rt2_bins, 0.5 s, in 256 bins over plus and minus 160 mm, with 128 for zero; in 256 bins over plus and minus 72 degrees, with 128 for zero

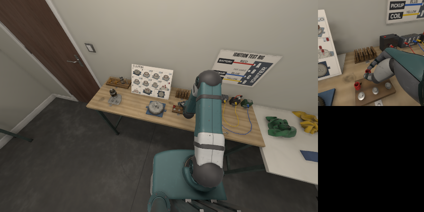R 616 -14 86, 53 47 -71, 66 -75 0, 5, tips 15 32 124, 16 59 125, 6 44 66. Base. Head 1 54. Camera 13 174 876, 59 1 -81, 2 -100 0

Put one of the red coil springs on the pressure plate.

0 116 208 144 128 128 147 255 128 128 128 128 128 128 128 129 126 128 128 128 128 128
